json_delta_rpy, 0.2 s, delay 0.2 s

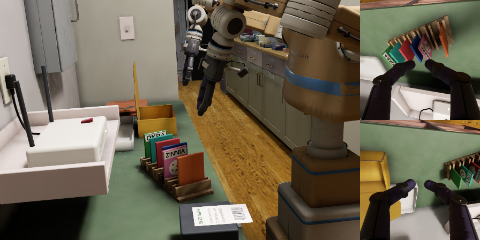R 440 -216 230, 26 22 -94, -6 98 21, 14, tips 0 -16 146, 0 15 146. L 450 186 229, 28 -25 -93, 8 97 -23, 15, tips 0 16 146, 0 -15 147. Base. Camera 604 1193 484, -9 -96 -27, -99 11 -6

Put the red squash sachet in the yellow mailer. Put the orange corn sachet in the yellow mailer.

{"right": {"position": {"x": 0.8, "y": 0.0, "z": -0.3}}, "left": {"position": {"x": 0.8, "y": 0.0, "z": -0.3}}, "base": {"forward": 9.7, "left": -7.4, "turn_left": 4.5}}
